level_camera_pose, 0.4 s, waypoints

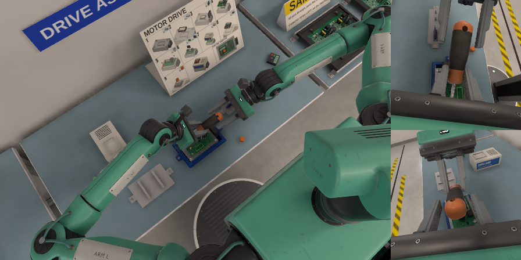R 76 872 359, -80 43 -42, -46 0 89, 52. L 23 892 331, 64 69 34, 46 1 -89, 26. Base. Camera 1064, 1 94 34, 100 -1 0
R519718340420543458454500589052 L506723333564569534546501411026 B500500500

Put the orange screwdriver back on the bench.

R529712345420543458454500589052 L506722331563571533546500411012
